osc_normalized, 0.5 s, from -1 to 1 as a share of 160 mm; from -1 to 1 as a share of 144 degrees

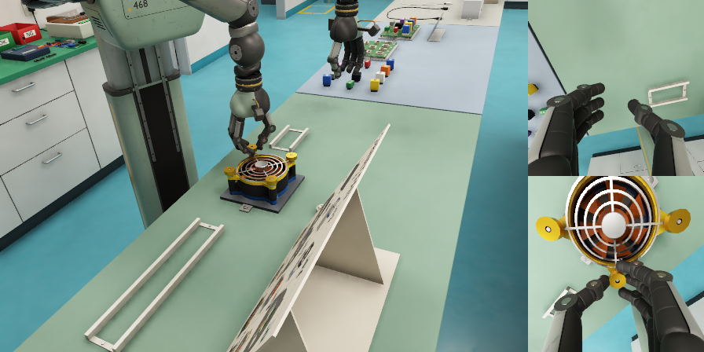R 406 37 80, -2 -3 -100, -33 -94 4, 19, tips 0 -17 144, 23 9 145, 0 20 147, -23 9 144. L 370 395 162, -1 -2 -100, 10 -99 2, 34, tips 0 27 145, 23 -25 147, 0 -25 147, -23 -25 146. Base. Camera 1149 -475 573, -68 49 -54, 62 78 -8

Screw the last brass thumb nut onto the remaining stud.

[-0.003, -0.001, 0.003, -0.004, -0.001, -0.411, 0.93, 0.000, -0.008, 0.001, 0.000, 0.007, -0.002, 0.000, 0.006, -0.006, 0.000, 0.010, -0.003, 0.000, 0.000, 0.000, 0.000, 0.000, 0.000, 0.46, 0.000, 0.000, 0.000, 0.000, 0.000, 0.000, 0.000, 0.000, 0.000, 0.000, 0.000, 0.000, 0.000, 0.000, 0.000]
